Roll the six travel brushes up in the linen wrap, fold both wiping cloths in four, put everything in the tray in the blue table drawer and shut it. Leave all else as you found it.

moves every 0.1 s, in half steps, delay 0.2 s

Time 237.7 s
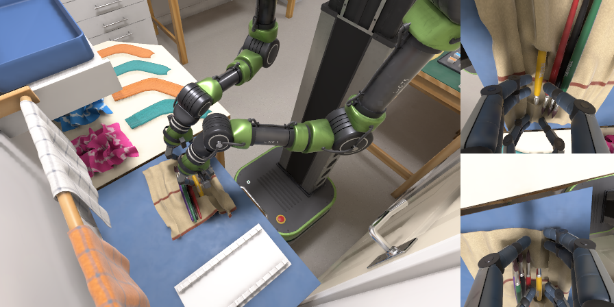C556 R456683374500600500587500549020t500481645i512518647m488518647e523634451 L469681349494599508410499457017t500518645i512484647m488483647e574633359

hold
L502504501
hold
Lt500501501
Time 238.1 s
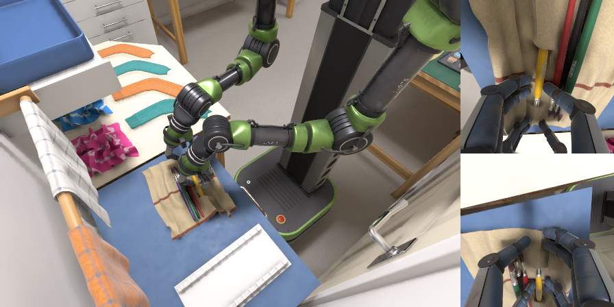C556 R456683374500600500587500549020t500481645i512518647m488518647e523634451 L469682350494599508410498457017t500517645i512484647m488483647e574633359

Li500499500
hold
Ri500501500 L502500501t500499500i500501500m500501500
Lt500494500i500505500m500505500
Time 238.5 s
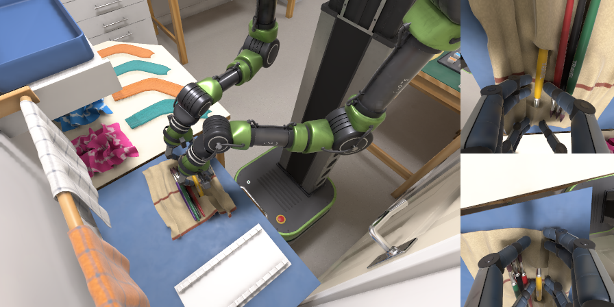C556 R456683374500600500587500549020t500481645i512518647m488518647e523634451 L469683350494599508410498457018t500518646i512484647m488483647e574633359

L500500500
Lt500494500i500505500m500505500
Lt500499499i500501500m500505500
Lt500495498i500503499m500503499
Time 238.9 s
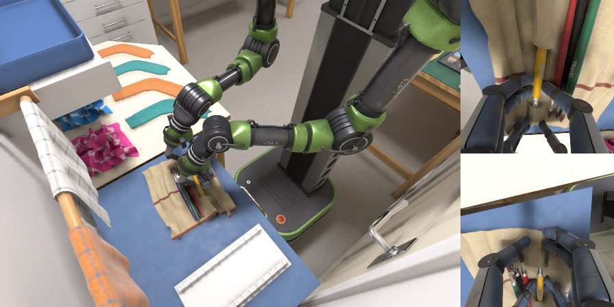C556 R456683374500600500587500549020t500481645i512518646m488518647e523634451 L469683350494599508410499457012t500515646i512486647m488487647e574633359

Lt500489495i500508497m500507497
Lt500483493i500512495m500511495
Lt500483492i500513495m500512495
Lt500484493
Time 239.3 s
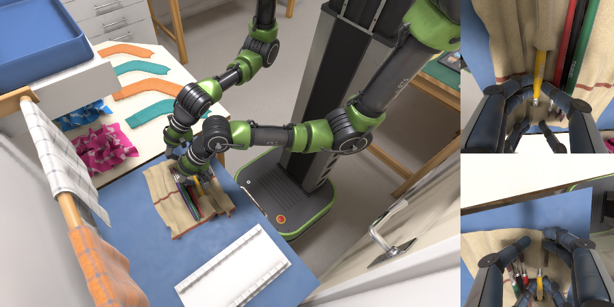C556 R456683374500600500587500549020t500481645i512518646m488518647e523634451 L468683350494599508410499457009t500513646i512487647m488488647e573633359

hold
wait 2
Ri500500501 L501500498
L503500495
L505500493
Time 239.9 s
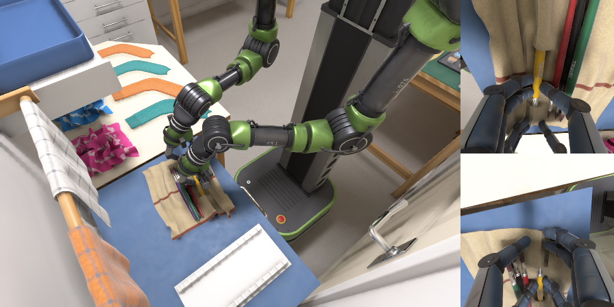C556 R456683374500600500587500549020t500481645i512518646m488518647e523634451 L468683350494599508410499457007t500511645i512487647m488488647e573633359

L507500490
L507500490
L508500489
Ri500501500 L507500490
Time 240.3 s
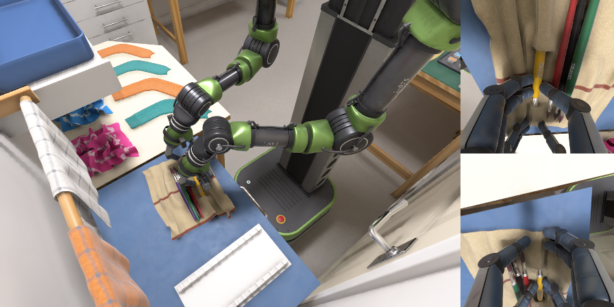C556 R456683374500600500587500549020t500481645i512518647m488518647e523634451 L469683349494599508410498457007t500511645i512487647m488488647e574633359

L508500489
L506498487
L506498487
L505498489
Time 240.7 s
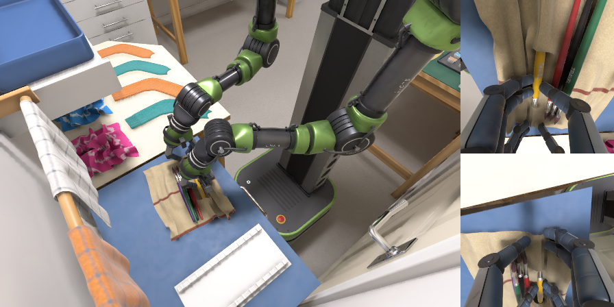C556 R456683374500600500587500549020t500481645i512518647m488518647e523634451 L470683346494599508410498457007t500511645i512487647m488488647e575633359

L507498490
L507498490
L507498490
L505498489
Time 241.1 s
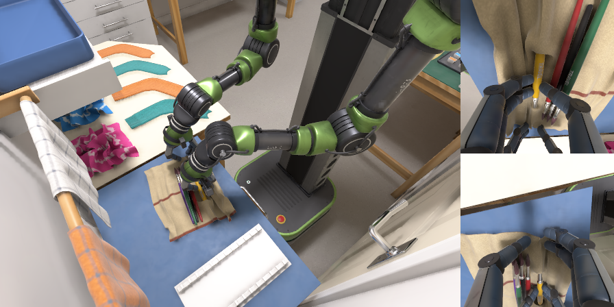C556 R456683374500600500587500549020t500481645i512518647m488518647e523634451 L471682344494599508410499457007t500511645i512487647m488488647e576634359

L505498489
Rt500499500 L507500490
Rt500499501 L506500492
hold
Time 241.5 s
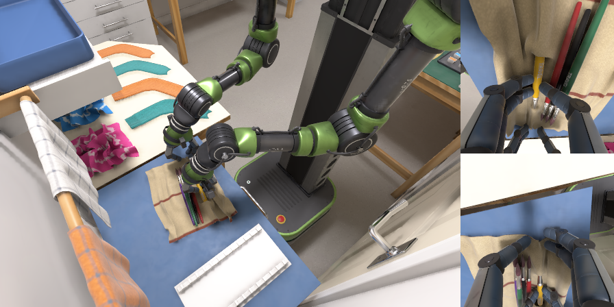C556 R456683374500600500587500549020t500481645i512518647m488518646e523634451 L472682343494599509410498457007t500511645i512487647m488488647e576634359

hold
hold
hold
R502496501t500499500
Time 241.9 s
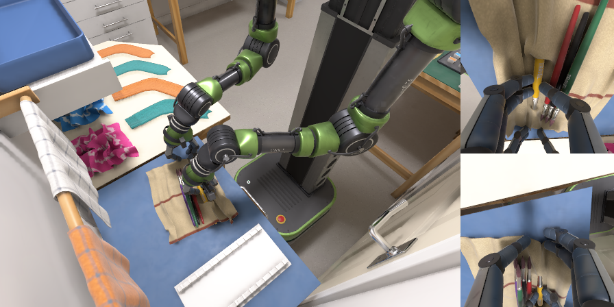C556 R456683374500600500587500549020t500481646i512518647m488518646e523634451 L472682342494599508410498457007t500511645i512487647m488488647e576634359

R503494500
R504488498
R505484496
R506482495t500501500
